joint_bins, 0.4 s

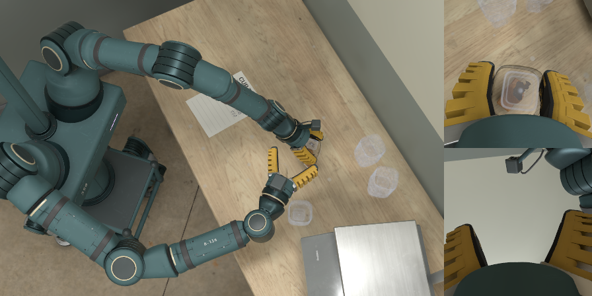R joints 27 100 91 66 148 -42 94, 712 93 287, 17 98 4, -98 17 -12, 78. L joints -18 64 -37 86 144 14 45, 756 207 111, 72 1 -69, 1 -100 0, 51. Torso joints 149. Camera 706 -415 1642, -12 33 -94, 95 32 -1

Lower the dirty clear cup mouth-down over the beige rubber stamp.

128 128 128 128 128 128 128 228 128 132 126 127 130 131 128 142 128
